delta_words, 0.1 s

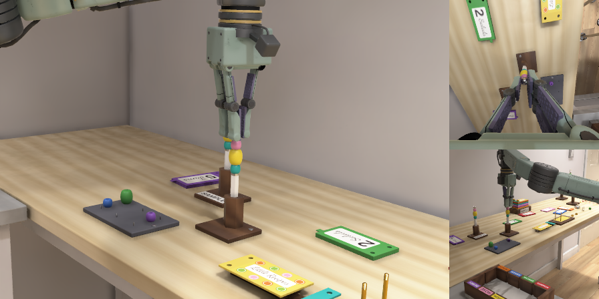R 24 177 919, 0 100 0, -85 0 -52, 11. Camera 343, 1 23 97, 100 -3 0

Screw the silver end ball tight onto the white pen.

R right 0 cw 28 close 4
